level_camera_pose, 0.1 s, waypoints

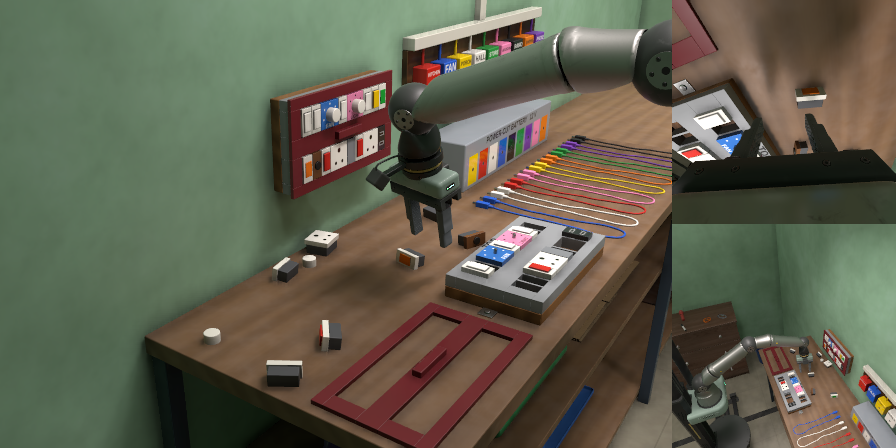R 152 471 1076, 17 97 17, -64 -2 76, 55. Base. Camera 546, 0 39 92, 100 1 0
R538618519517597517436498576055 B500500500

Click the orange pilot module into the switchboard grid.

R533619523514598513437499577055
